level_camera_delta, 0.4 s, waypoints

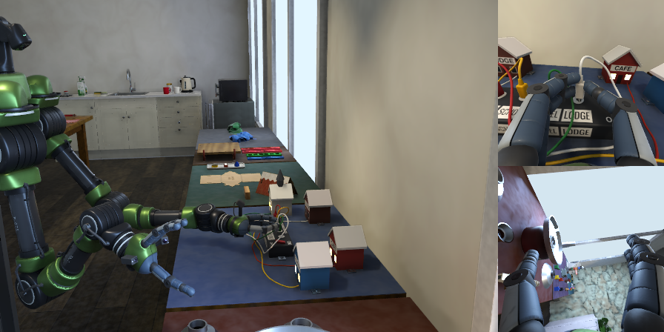R -146 400 868, 86 -12 -49, -10 -99 6, 126, tips 0 -75 146, 12 74 147, -12 74 147. L 72 537 1409, 100 4 8, 8 3 -100, 5, tips 0 11 145, 12 -9 146, -12 -13 147. Camera 622, -1 23 97, 100 2 0

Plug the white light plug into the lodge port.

R500500500500500500500i500500500m500500500 L515500504503501493495t500479489i500516492m500519492
